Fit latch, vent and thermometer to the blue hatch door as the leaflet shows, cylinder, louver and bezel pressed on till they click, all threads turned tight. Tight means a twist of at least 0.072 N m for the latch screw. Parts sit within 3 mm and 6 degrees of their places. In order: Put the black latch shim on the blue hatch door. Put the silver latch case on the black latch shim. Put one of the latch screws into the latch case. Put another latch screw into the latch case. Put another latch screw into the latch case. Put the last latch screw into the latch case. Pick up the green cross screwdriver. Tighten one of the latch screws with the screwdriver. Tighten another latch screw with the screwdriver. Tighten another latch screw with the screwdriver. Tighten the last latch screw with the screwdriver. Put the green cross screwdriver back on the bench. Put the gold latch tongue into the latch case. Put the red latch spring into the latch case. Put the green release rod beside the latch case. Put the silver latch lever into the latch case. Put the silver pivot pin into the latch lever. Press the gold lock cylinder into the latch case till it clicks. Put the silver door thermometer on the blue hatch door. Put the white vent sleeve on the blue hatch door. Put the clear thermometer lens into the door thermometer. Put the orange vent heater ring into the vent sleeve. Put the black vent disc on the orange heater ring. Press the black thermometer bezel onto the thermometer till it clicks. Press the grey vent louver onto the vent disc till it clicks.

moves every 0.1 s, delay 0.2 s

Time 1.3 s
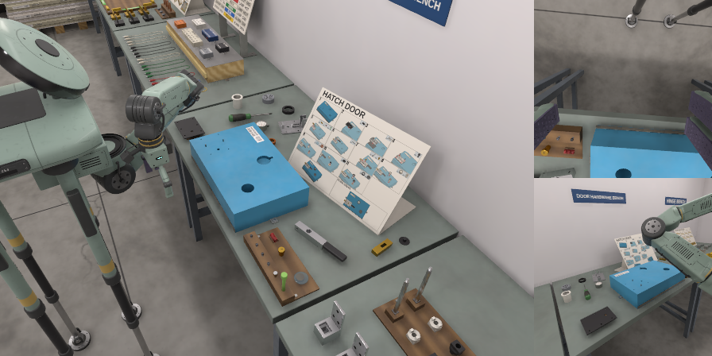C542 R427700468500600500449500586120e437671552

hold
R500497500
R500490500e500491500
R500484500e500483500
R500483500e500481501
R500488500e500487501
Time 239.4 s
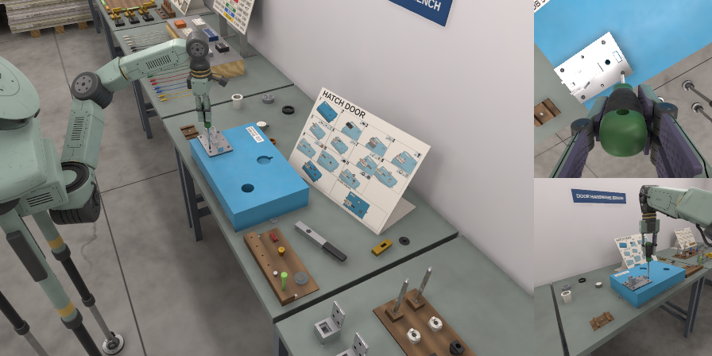C542 R451695551500600500512500401030e368664535

R500500500500441500500e500501501
R500500500500441500500e500500500
R500500500500441500500e501502501
R500499500500441500500
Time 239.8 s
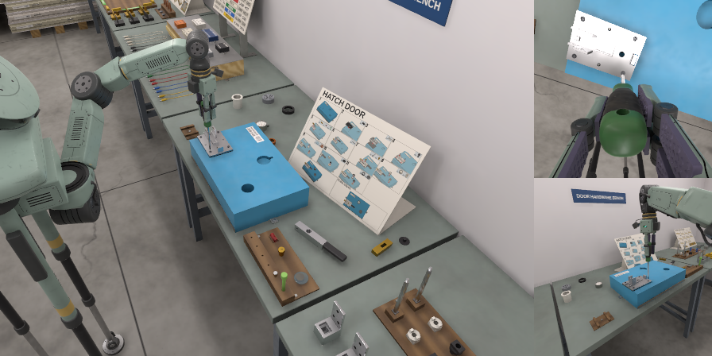C542 R451695551500600500578500438030e368664535

R500500500500442500500e500499500
R500499500500441500500e500502501
R500501500500442500500e500502501
R500500500500445500500
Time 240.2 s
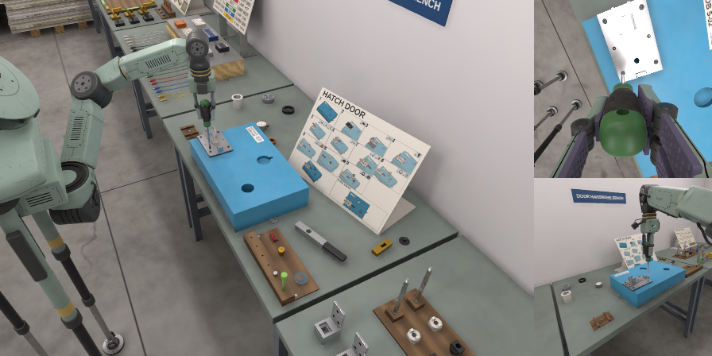C542 R451695551500600500597500522030e368664535

R500499500500466500500
R500499500500488500500
hold
hold
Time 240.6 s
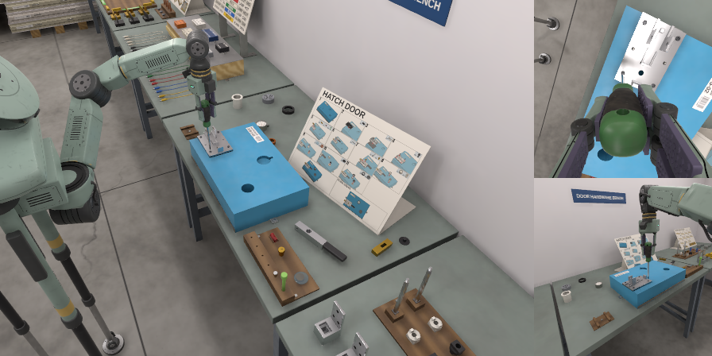C542 R452695551500600500564500576030e367662534

R499504500
R499509500500501500500
R500507500500509500500
R500502500500517500500
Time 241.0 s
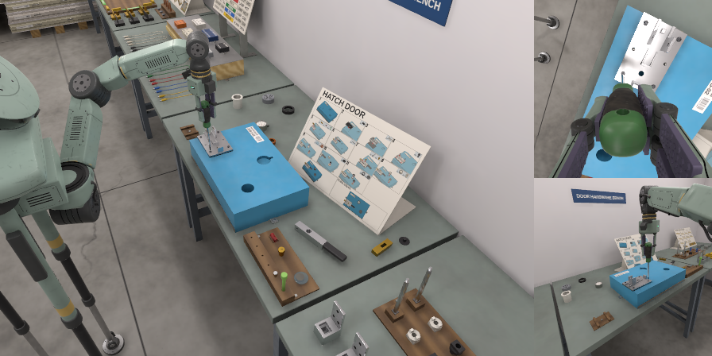C542 R451697551500600500565500576030e367663535

R500500500500513500500
R500500500
hold
hold
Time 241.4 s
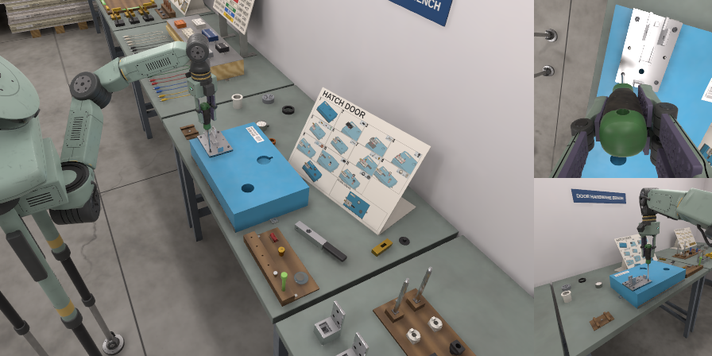C542 R451698551500600500577500564030e367664536

R500500500499508500500
R500500500499517500500
R500500499500520500500
R500500499500520499500
R500500500499520500500e502510505
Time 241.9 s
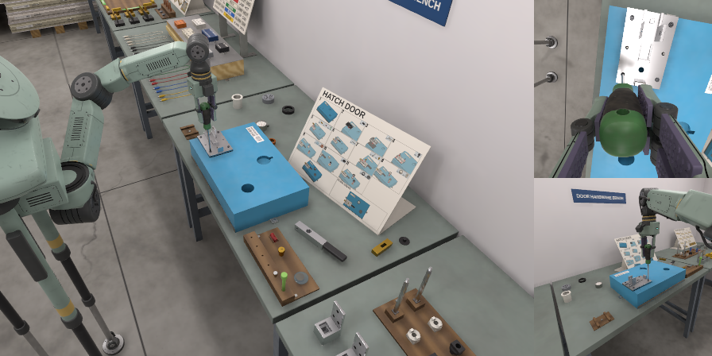C542 R451698551500600500584500554030e367665536

R500500500499519500500
R500500499499520500500
R500500499499520500500
R500500500499520500500
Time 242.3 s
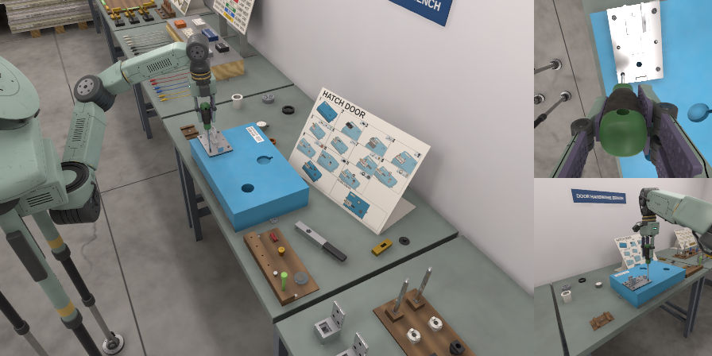C542 R451698551500600500597500522030e368669538

R500500500499520500500
R499500500500520500500
R499500500500519500500
R500500500499519500500
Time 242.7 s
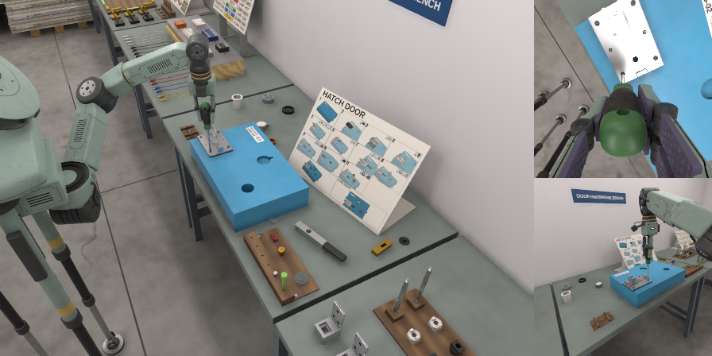C542 R451697551500600500600500495030e369671539

R500500500500520500500
R500501500500520500500
R500500500500519500500
R500500500500519500500
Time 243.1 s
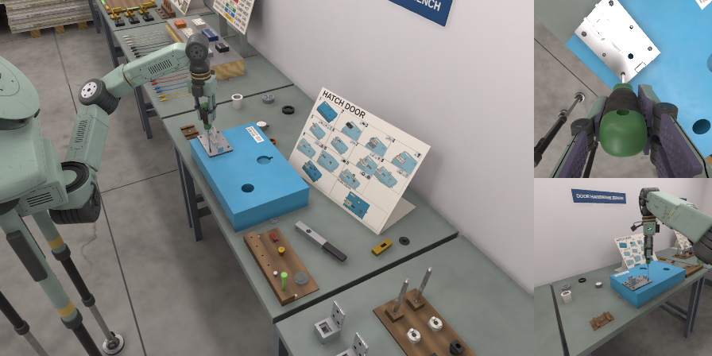C542 R451697551500600500594500465030e369673540

R500500500500520500500e500500500
R500500500500520500500e499495498
R500500500500520500500
R500500500500520500500
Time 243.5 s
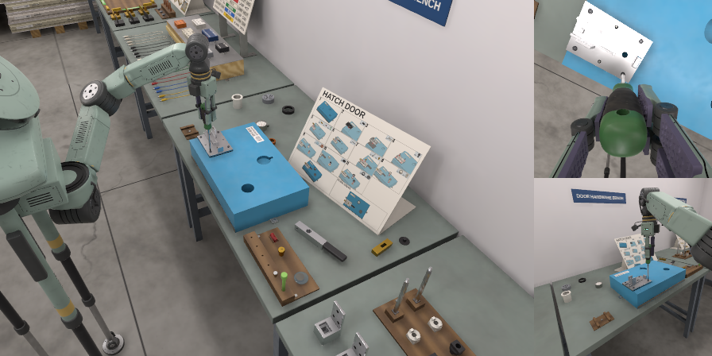C542 R451698551501600500577499436030e369674540

R500500500500519500500
R500500500500519500500
R500500500500520500500e499496498
R500500500500520500500e497491496
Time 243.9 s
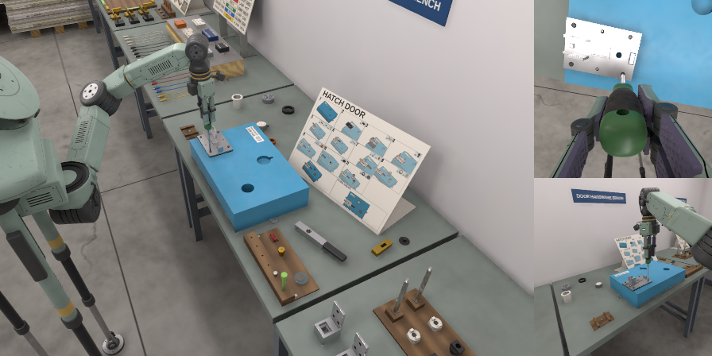C542 R451698551501600500557499418030e370675541

R500500500500520500500
R500500500500520500500
R500500500500519500500
R500500500500519500500
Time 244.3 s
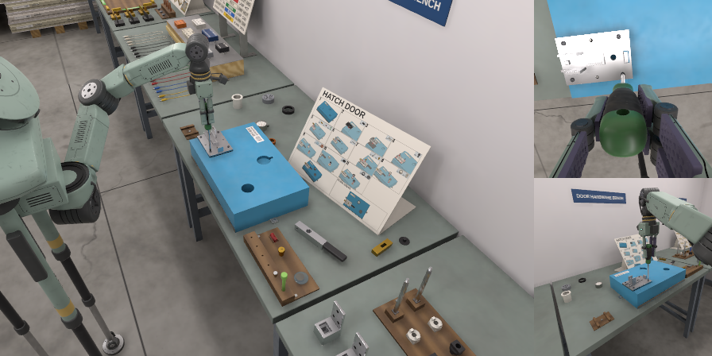C542 R451698551500600500526500403030e369674540

R500500500500520500500
R500500500500520500500e498495498
R500500500500519500500e496490496
R500499500500519500500
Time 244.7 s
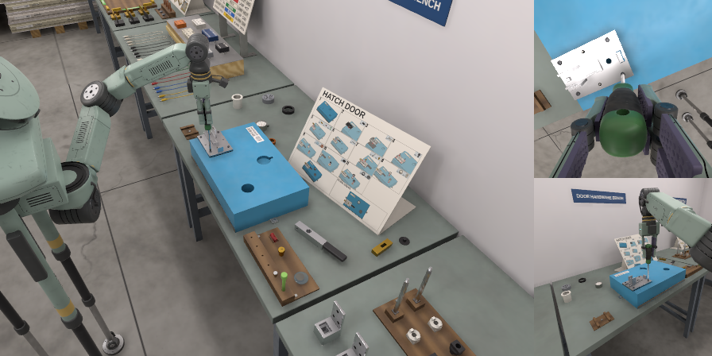C542 R451698551500600500495500400030e370674541

R500499500500520500500
R500500500500520500500
R500500500500520500500
R500500500500520500500e501501500
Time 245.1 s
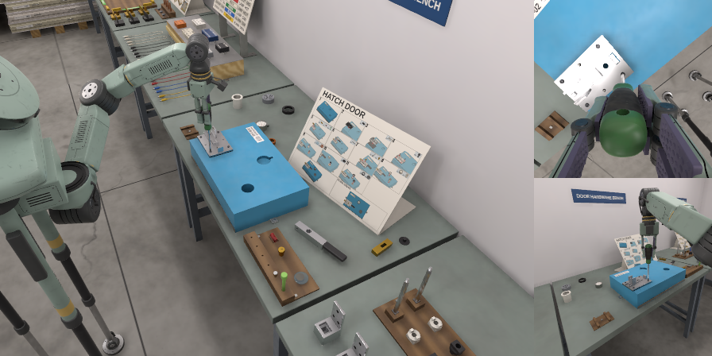C542 R451698551500600500465500406030e370674541

R500500500500520500500e497493497
R500500500500520500500
R500499500500520500500
R500500500500520500500
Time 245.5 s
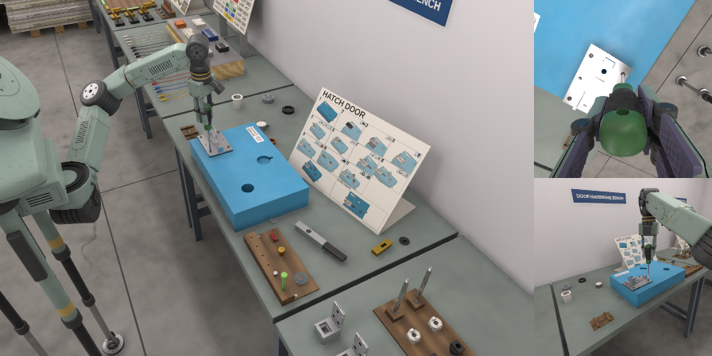C542 R451698551500600499442500419030e369674540

R500500500500519500500
R500500499500520500500
R500500500500520500500e498496498
R500500500500520500500e496491496
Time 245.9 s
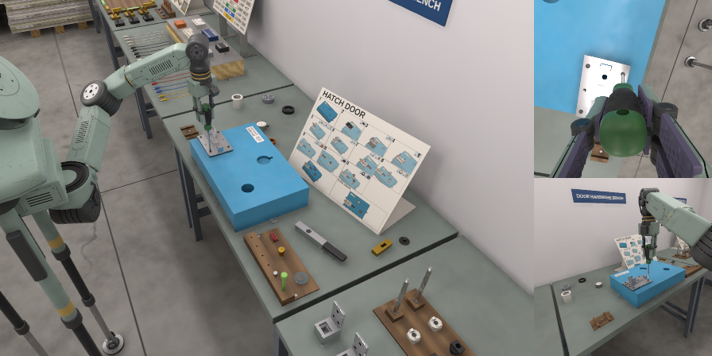C542 R451698551500600500418500443030e370675541

R500500500500520500500
R500499499500520500500
R500499500500519500500
R500500500500520500500
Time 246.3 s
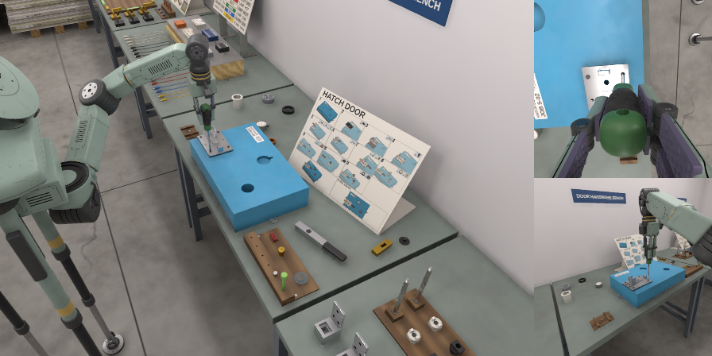C542 R451698551500600500404500471030e370674541

R500500500500520500500e501503501
R500500500500520500500e497493497
R500500500500520500500
R500499500500520500500e499498499
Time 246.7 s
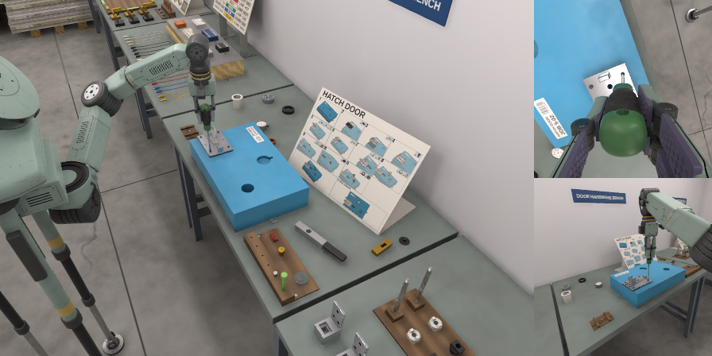C542 R451698551500600500400500501030e370674541

R500499500500520500500
R500500500500520500500
R500500499500519500500
R500500500500519500500e498494497
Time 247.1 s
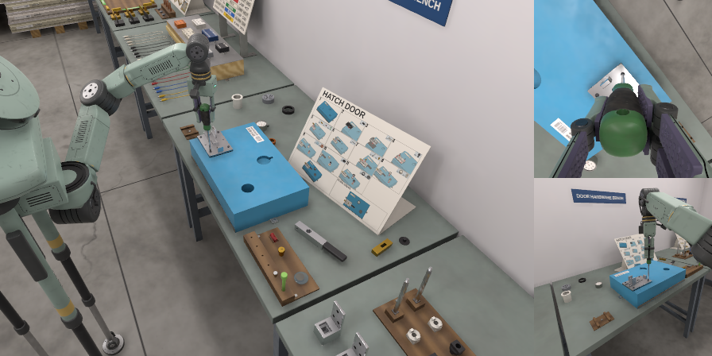C542 R451698551500600500405500531030e370675541

R500500500500520500500
R500499500500520499500e500499500
R500499500500520500500
R500499500500520500500
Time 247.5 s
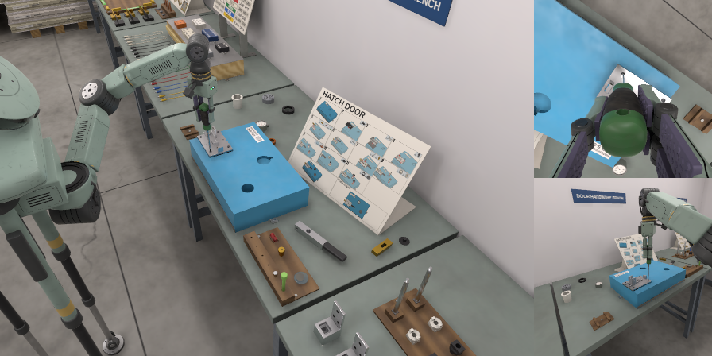C542 R451698551500600500419500558030e369674540

R500500500500518500500
R500500500500511500500
hold
hold
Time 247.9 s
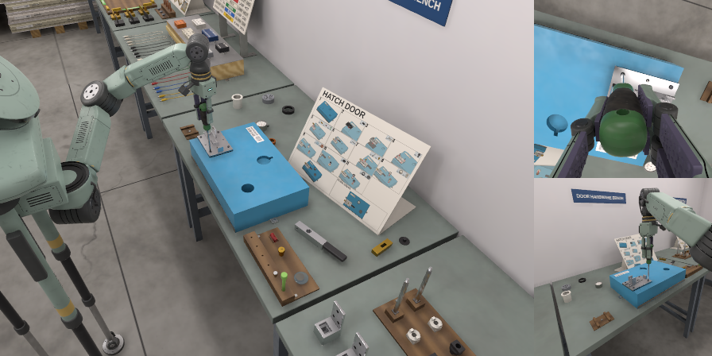C542 R451698551500600500438500578030e370675541

R500495499
R500491499500496500500
R500492500500475500500
R500497501500453500500
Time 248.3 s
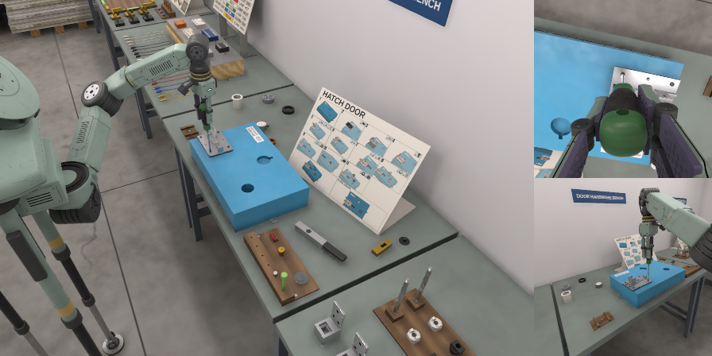C542 R451696551500600500438500579030e371674541

R500499501500443500500e493484492
R500500500500442500500
R500499499500442499500
R500499500500441499500
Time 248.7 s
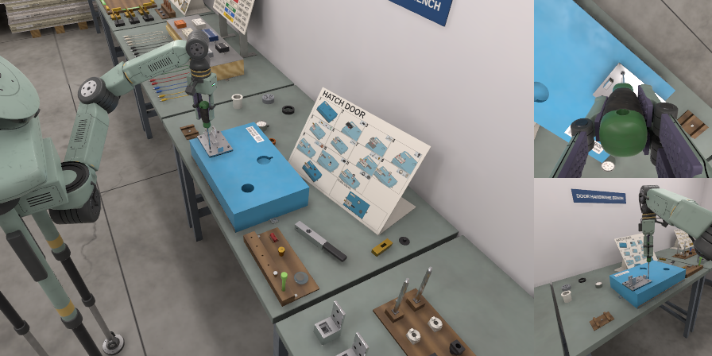C542 R451695551500600500405500531030e369670538

R500500500499442500500e498493496
R500500500499441500500e500498499
R500500500500442500500e500501500
R500499500500441500500e500502501
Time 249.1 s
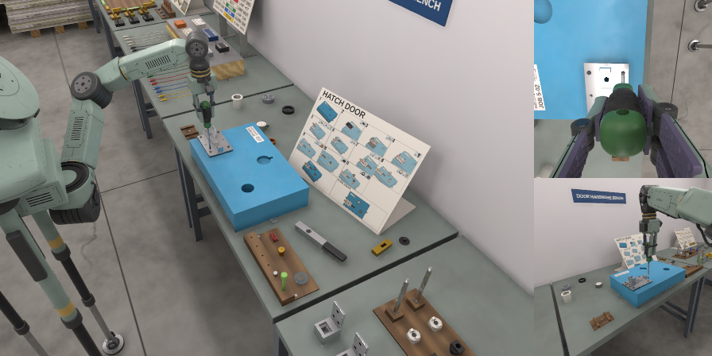C542 R451695551500600499422500437030e367664536

R500499500500441500500e500499500
R500500500500442500500e500499500
R500500500500441500500e499499499
R500499500500441500500e500502501
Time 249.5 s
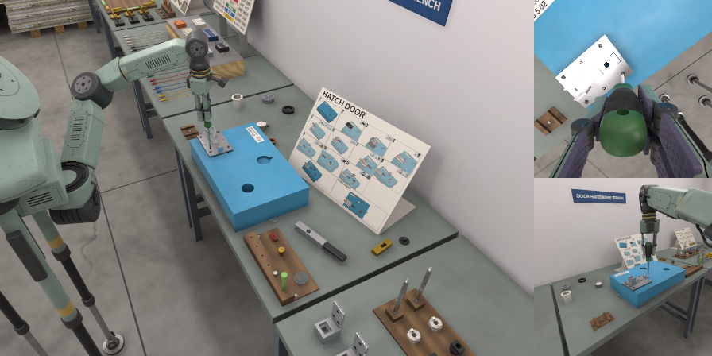C542 R451695551500600500500500400030e367664536

R499499500499442500500
R500500500499442500500e500499499
R500500500500441500500e500500500
R500500500500441500500e501502501
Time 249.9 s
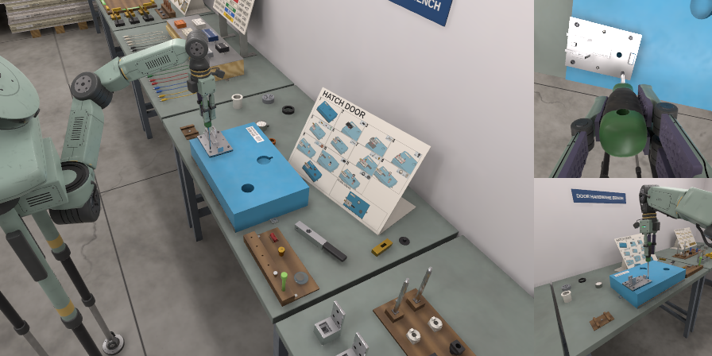C542 R451695551501600500571499430030e367664535

R500499500500441500500e501502501
R500500500499442500500e501500500
R500500500499442500500e500498499
R500500500500445500500e500499500
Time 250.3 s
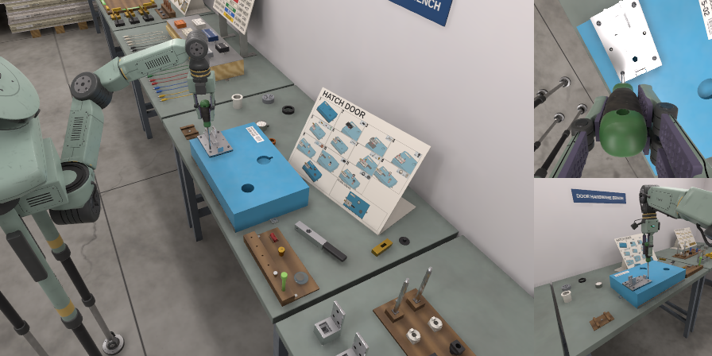C542 R451695551501600500597499523030e367664535

R500500499500466500500
R500500500500489500500
hold
hold
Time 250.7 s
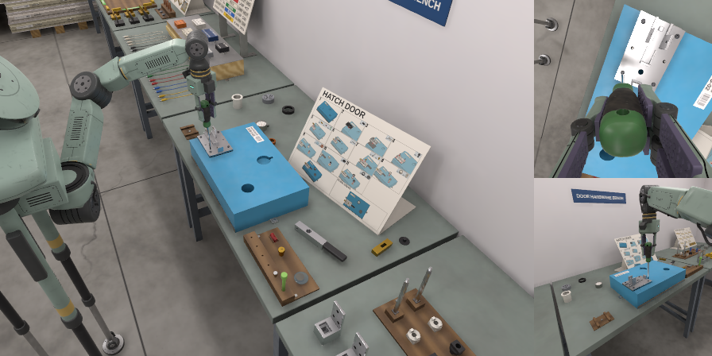C542 R451695551501600500565500576030e367664535

R500504499500500501500
R500508499500502501500
R500506500500510500500
R500502500500517500500
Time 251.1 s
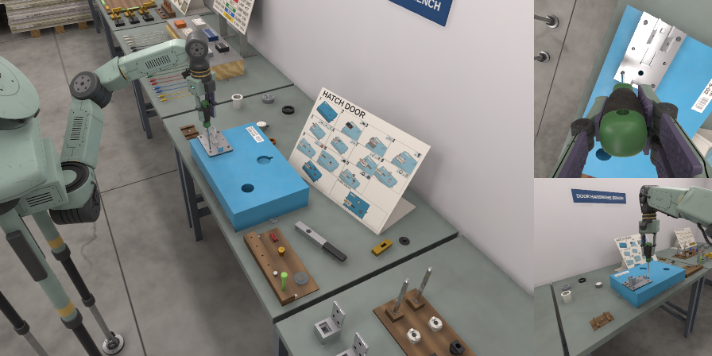C542 R451696551500600500565500576030e367664536

R500500500500512500500
hold
hold
R500500500500509500500
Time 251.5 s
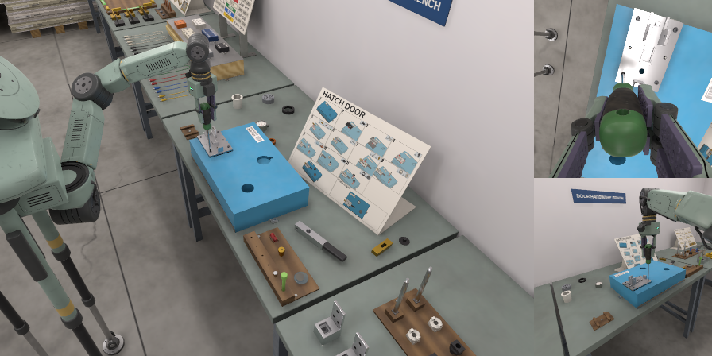C542 R451698551500600500577500564030e367666536

R500500500500517500500
R500500500500520500500
R500500500499520500500
R500500500499520500500
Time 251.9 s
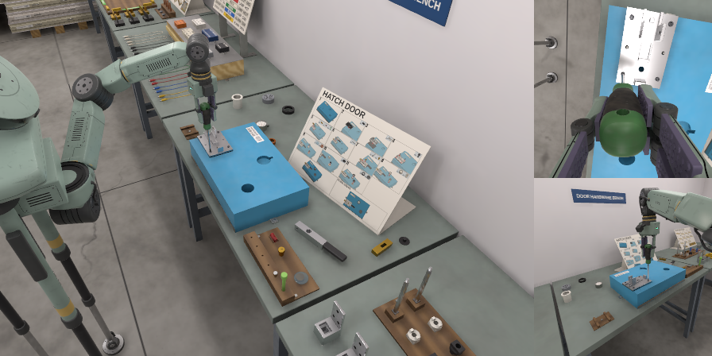C542 R451698551500600500586500551030e368667537

R500500499500520500500
R500500499500520500500
R499500500499520500500
R499500500499520500500e503509504
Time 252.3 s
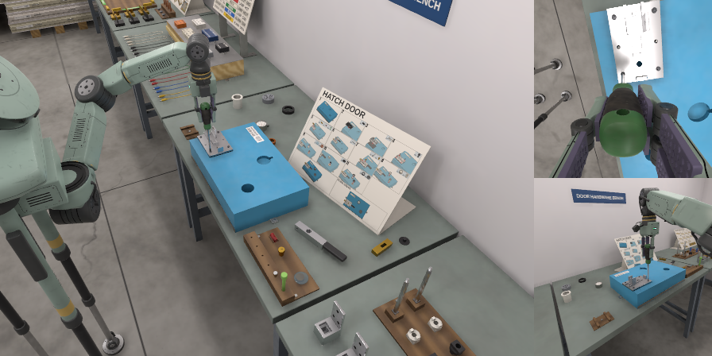C542 R451698551500600500598500522030e368669538

R500500500499519500500
R500500500500519500500
R500500500500519500500
R500500500500520500500
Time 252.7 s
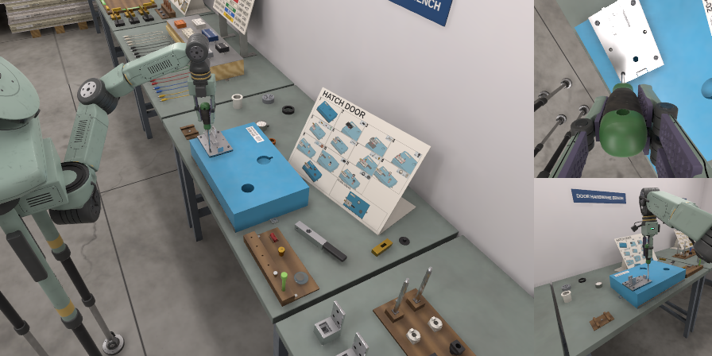C542 R451697551500600500600500492030e369673540

R500500500500520500500
R500500500500520500500
R500500500500519500500e498494498
R500500500500519500500
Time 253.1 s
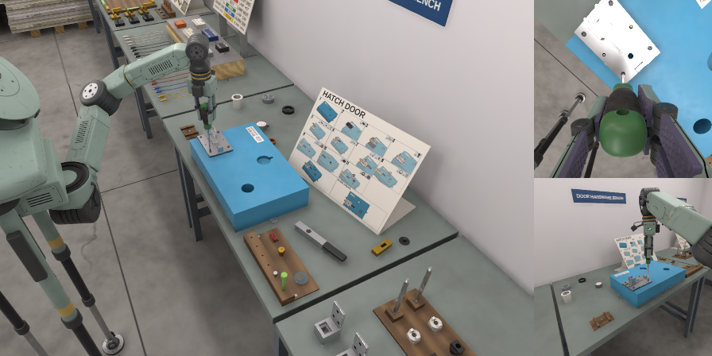C542 R451698551500600500592500462030e370675541

R499500500500520500500
R500500500500520500500
R500500500500520501500
R500500500500520501500
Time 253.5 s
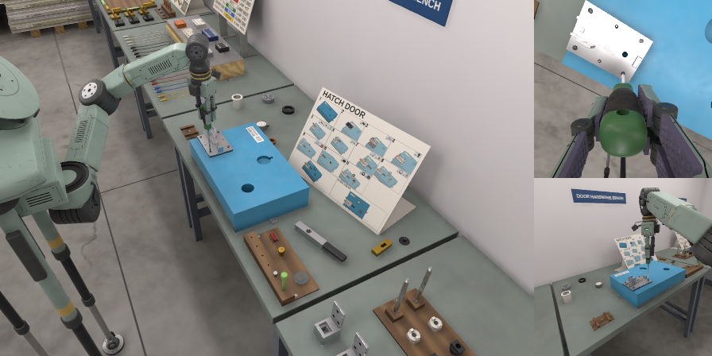C542 R451698551500600500577500436030e369674541

R500500500500520500500e499497498
R499500501500520500500e496491496
R499500500500519500500
R500500500500520501500
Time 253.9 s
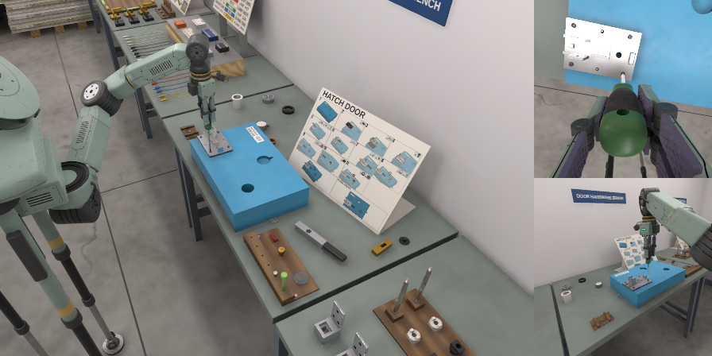C542 R451698551500600500556500417030e370674541

R500500500500520501500
R500500500500520501500
R500500500500519500500
R500500500500520500500e498495498
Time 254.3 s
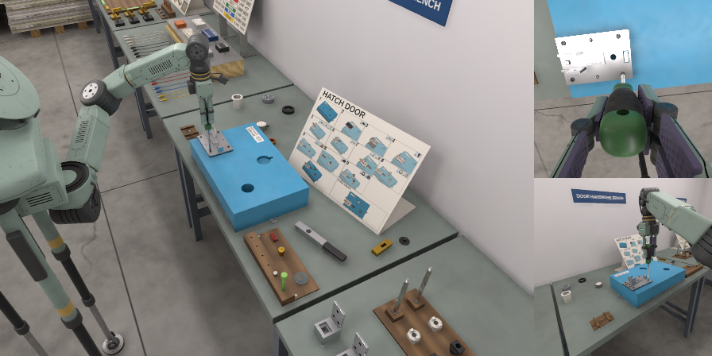C542 R451698551500600500526500403030e370675541

R500500500500520500500e497491496
R500500500500519500500
R500500501500519500500
R500500501500520500500
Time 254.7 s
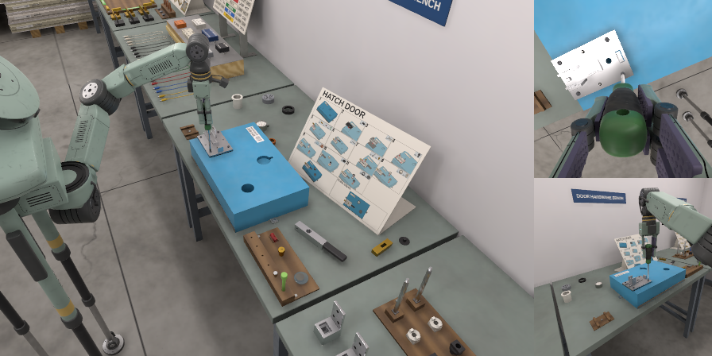C542 R451698551500600500495500400030e369673540

R500500500500520500500
R500500500500520500500e501500500
R500500500500520500500e497492497
R500500500500519500500
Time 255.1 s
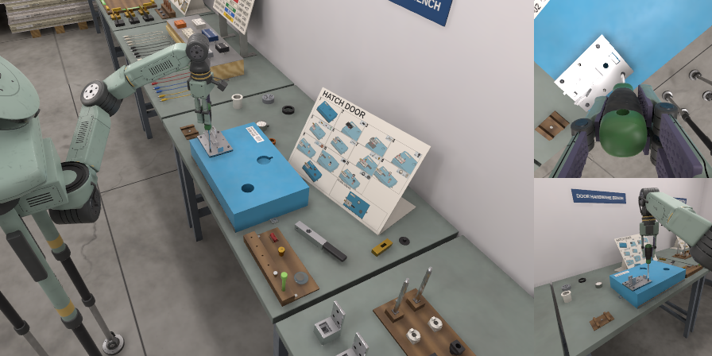C542 R451698551500600500469500405030e370675541

R500500500500520500500
R500500500500520500500
R500500500500519500500
R500500500500520500500
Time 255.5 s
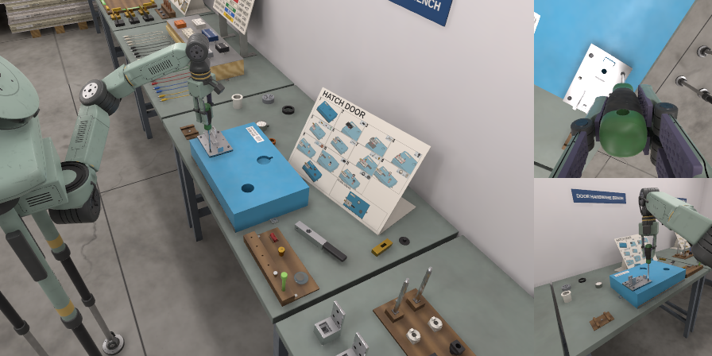C542 R451698551500600500439500421030e370674541

R500500500500520500500e499496498
R500500500500520500500e497489495
R500499499500519500500
R500499499500520500500
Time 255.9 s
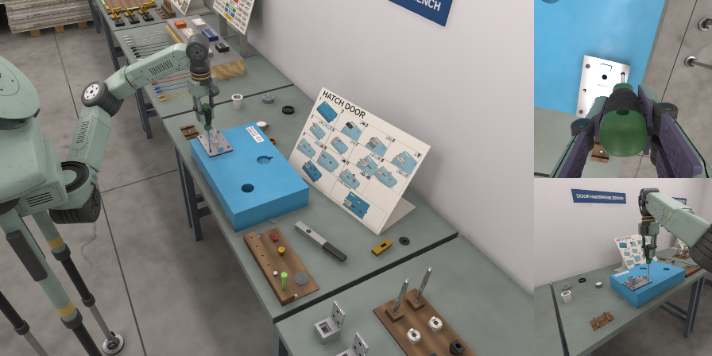C542 R451698551500600499418500443030e369673540

R500500500500520500500
R500500500500520500500
R500500500500520500500e500498499
R500500500500520500500e498492497
